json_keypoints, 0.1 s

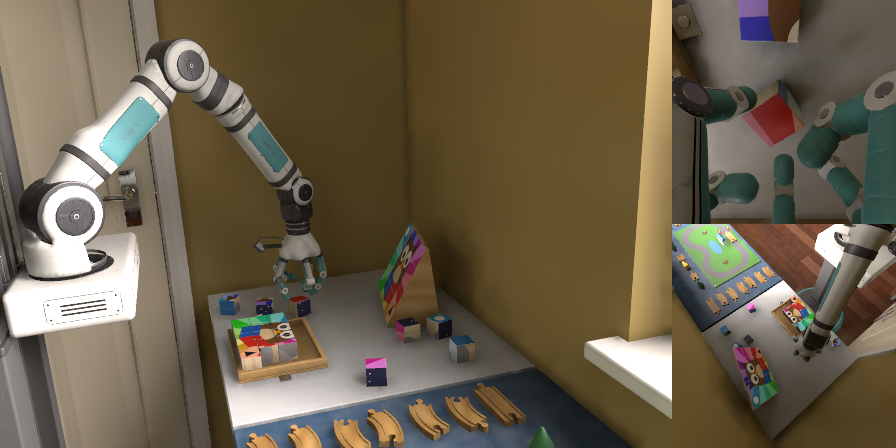R 533 255 60, 0 0 -100, 92 38 0, 45, tips 0 -47 146, 26 -8 108, 13 18 147, -13 18 146, -25 -8 108. Base. Camera 258 -1185 631, 24 93 -27, 96 -26 -6
{"arm": {"points": [533.2, 255.5, 179.8, 502.7, 243.0, 59.9, 562.7, 267.7, 59.7], "thumb": [0.0, -47.0, 146.4], "index": [25.9, -8.2, 108.3], "middle": [13.2, 17.9, 146.5], "ring": [-13.2, 17.9, 146.3], "little": [-25.4, -8.2, 108.3]}, "base": [0.0, 0.0, 0.000]}

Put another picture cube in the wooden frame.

{"arm": {"points": [532.7, 255.0, 164.2, 502.4, 242.6, 44.3, 562.4, 267.4, 44.2], "index": [26.0, -8.2, 108.3], "middle": [13.3, 17.7, 146.5], "ring": [-12.4, 17.1, 147.1], "little": [-25.5, -8.2, 108.2]}, "base": [-0.1, -0.2, 0.000]}
